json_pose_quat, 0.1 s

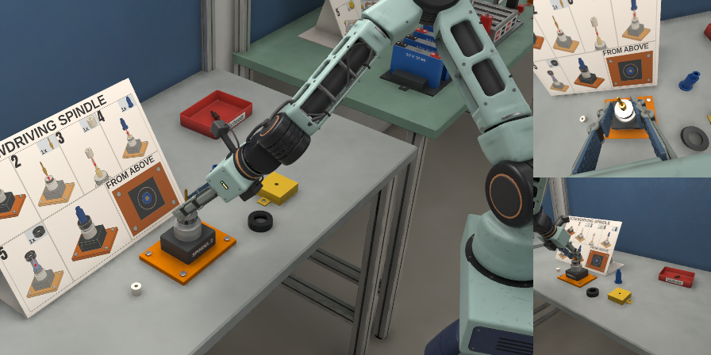R 614 -40 125, 65 -16 -74, -24 -97 0, 40. Camera 259 983 977, 16 -79 -59, -97 -22 3
{"arm": {"position": [0.614, -0.040, 0.125], "rotation": [0.041, 0.927, -0.113, 0.357], "gripper": 0.040}}

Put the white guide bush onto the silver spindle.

{"arm": {"position": [0.603, -0.037, 0.137]}}
